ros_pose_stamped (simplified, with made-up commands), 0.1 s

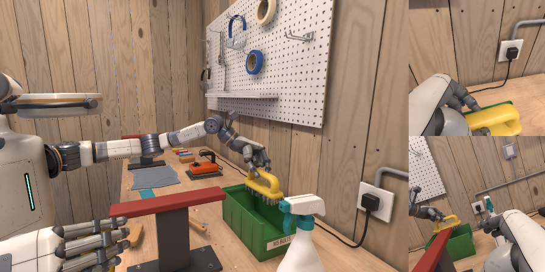R 450 -33 1127, -12 91 -41, 89 27 35, 96, tips 15 -12 123, 21 106 124, 4 106 125, -13 107 122, -28 104 102. L 634 426 1093, 45 -40 -80, -67 -74 0, 11, tips 15 -29 124, 15 -65 125, 7 -45 63, -10 -43 56, -22 -42 51. Camera 744 -219 1342, -42 88 -20, 90 43 -2
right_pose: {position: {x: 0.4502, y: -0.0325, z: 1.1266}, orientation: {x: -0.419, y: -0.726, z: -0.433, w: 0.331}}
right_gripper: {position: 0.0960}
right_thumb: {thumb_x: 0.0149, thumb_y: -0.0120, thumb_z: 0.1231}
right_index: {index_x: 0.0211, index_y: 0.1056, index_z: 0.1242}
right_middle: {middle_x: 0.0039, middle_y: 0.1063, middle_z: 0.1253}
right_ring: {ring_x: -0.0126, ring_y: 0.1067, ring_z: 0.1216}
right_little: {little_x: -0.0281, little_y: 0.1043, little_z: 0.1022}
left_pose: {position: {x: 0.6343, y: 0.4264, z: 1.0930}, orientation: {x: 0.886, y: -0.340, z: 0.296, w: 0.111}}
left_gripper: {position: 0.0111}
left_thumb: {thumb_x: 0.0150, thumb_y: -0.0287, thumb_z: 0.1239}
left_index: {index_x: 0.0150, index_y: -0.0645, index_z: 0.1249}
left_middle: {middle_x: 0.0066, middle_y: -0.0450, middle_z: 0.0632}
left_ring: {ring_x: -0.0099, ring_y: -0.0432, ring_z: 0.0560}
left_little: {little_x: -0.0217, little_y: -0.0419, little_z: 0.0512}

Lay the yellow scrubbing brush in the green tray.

right_pose: {position: {x: 0.4503, y: -0.0324, z: 1.1265}, orientation: {x: -0.419, y: -0.726, z: -0.433, w: 0.331}}
left_pose: {position: {x: 0.6370, y: 0.4272, z: 1.0630}, orientation: {x: 0.886, y: -0.340, z: 0.296, w: 0.111}}
left_gripper: {position: 0.0000}
left_thumb: {thumb_x: 0.0163, thumb_y: -0.0406, thumb_z: 0.1208}
left_index: {index_x: 0.0166, index_y: -0.0520, index_z: 0.1211}
left_middle: {middle_x: 0.0066, middle_y: -0.0449, middle_z: 0.0636}
left_ring: {ring_x: -0.0100, ring_y: -0.0434, ring_z: 0.0557}
left_little: {little_x: -0.0214, little_y: -0.0419, little_z: 0.0512}
